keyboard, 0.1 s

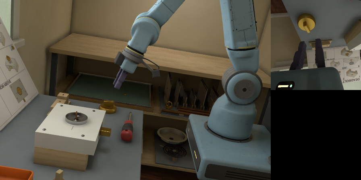R -6 310 926, -31 94 -11, 18 -5 -98, 24. Camera 411, 5 33 94, 99 -16 0

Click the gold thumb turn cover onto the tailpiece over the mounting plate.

> a4 f10 w5 i1 q3 j1
